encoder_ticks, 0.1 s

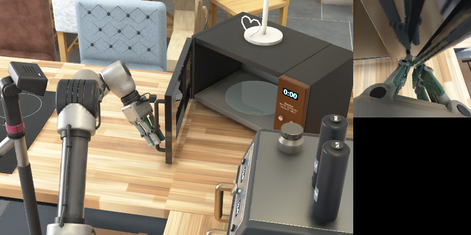R joints -100 43 79 -31 81 133, 346 544 91, 55 -22 -80, -37 -93 1, 13. Camera 721 -1000 1249, -16 81 -56, 98 19 0
909,2536,2946,1694,2974,3557,13

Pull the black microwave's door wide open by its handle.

884,2597,2820,1754,3084,3637,0
